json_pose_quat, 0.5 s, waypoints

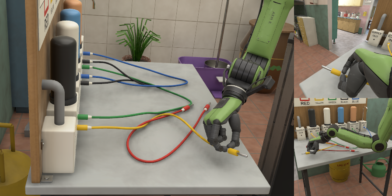R 591 -195 813, 34 34 -88, 79 -60 8, 0, tips 18 37 106, 19 54 109, 6 43 65, -10 41 57. Base. Camera 1448 -99 1317, -85 -31 -41, -38 92 9
{"arm": {"position": [0.591, -0.195, 0.813], "rotation": [0.074, -0.863, -0.439, -0.237], "gripper": 0.000, "thumb": [0.018, 0.037, 0.106], "index": [0.019, 0.054, 0.109], "middle": [0.006, 0.043, 0.065], "ring": [-0.010, 0.041, 0.057]}, "base": [0.000, 0.000, 0.000]}

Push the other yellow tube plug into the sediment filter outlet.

{"arm": {"position": [0.582, -0.253, 0.833], "rotation": [0.096, -0.915, -0.316, -0.232], "thumb": [0.020, 0.053, 0.096], "index": [0.022, 0.038, 0.097], "middle": [0.006, 0.044, 0.063], "ring": [-0.010, 0.042, 0.056]}}
